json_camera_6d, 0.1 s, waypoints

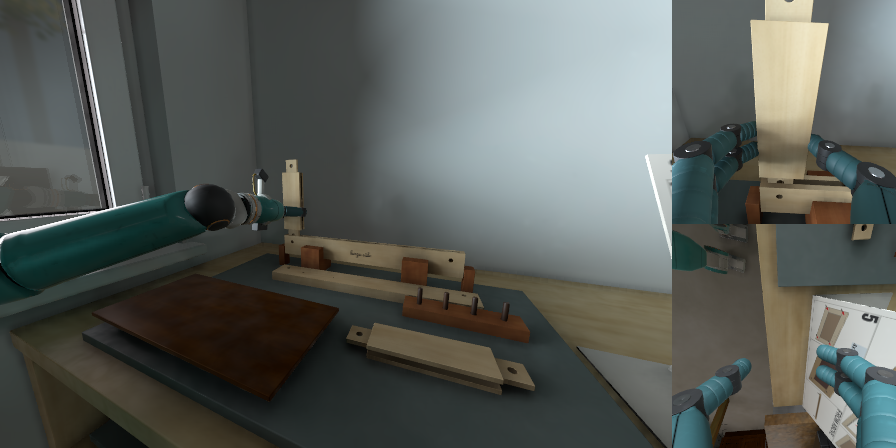R 272 31 33, 23 96 14, 35 -22 91, 66, tips 0 -42 146, 12 41 146, -12 41 146. L -113 -32 572, 37 -3 93, 93 8 -36, 44, tips 0 30 145, 12 -31 146, -12 -31 146. Base. Head 37 10. Camera 235, 0 -98 -18
{"right": {"position": [0.272, 0.031, 0.033], "rotation": [-0.906, 0.159, 0.391, 0.355, -0.217, 0.909], "gripper": 0.066, "thumb": [0.000, -0.042, 0.146], "index": [0.012, 0.041, 0.146], "middle": [-0.012, 0.041, 0.146]}, "left": {"position": [-0.113, -0.032, 0.572], "rotation": [0.062, -0.997, -0.052, 0.928, 0.076, -0.365], "gripper": 0.044, "thumb": [0.000, 0.030, 0.145], "index": [0.012, -0.031, 0.146], "middle": [-0.012, -0.031, 0.146]}, "base": [0.000, 0.000, 0.000], "head": [0.647, 0.180]}

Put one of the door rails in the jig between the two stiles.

{"right": {"position": [0.272, 0.031, 0.032], "rotation": [-0.910, 0.159, 0.382, 0.347, -0.211, 0.914], "gripper": 0.065, "thumb": [0.000, -0.041, 0.146], "index": [0.012, 0.041, 0.147], "middle": [-0.012, 0.041, 0.147]}, "left": {"position": [-0.113, -0.017, 0.574], "rotation": [0.062, -0.997, -0.052, 0.928, 0.077, -0.364], "gripper": 0.029, "thumb": [0.000, 0.003, 0.135], "index": [0.012, -0.008, 0.140], "middle": [-0.012, -0.008, 0.140]}, "base": [0.000, 0.000, 0.000], "head": [0.644, 0.179]}
